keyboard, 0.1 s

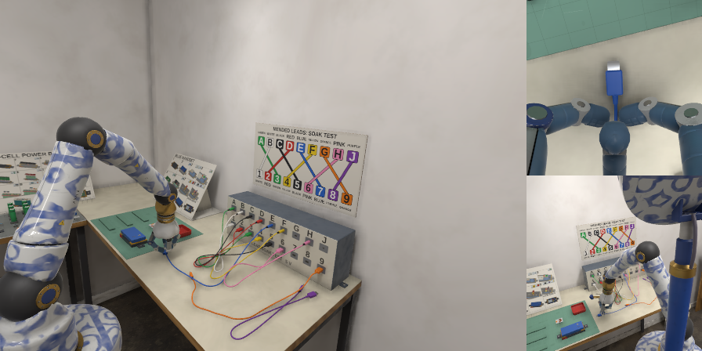R -329 540 919, -9 98 19, 100 8 5, 16, tips 0 -13 133, 12 6 133, 18 -10 96. Base. Camera 561, 1 24 97, 100 -6 0

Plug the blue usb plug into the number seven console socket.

> f5 x1
